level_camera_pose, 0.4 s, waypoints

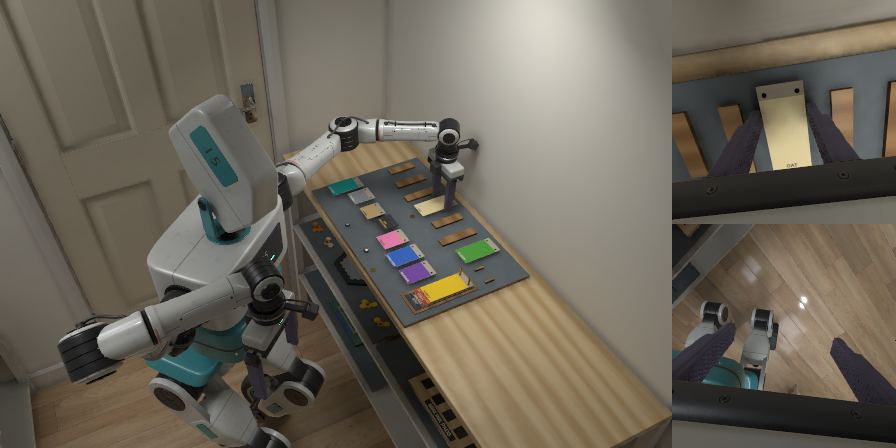R -156 1059 732, 0 100 0, -39 0 -92, 128. L 287 1278 1483, 0 100 0, 42 0 -91, 60. Base. Camera 1308, -2 68 74, 100 3 0
R461765433500600500461500408128 L572819621500600500542500409060 B500500500

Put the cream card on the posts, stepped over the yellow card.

L572818621500600500542500409051
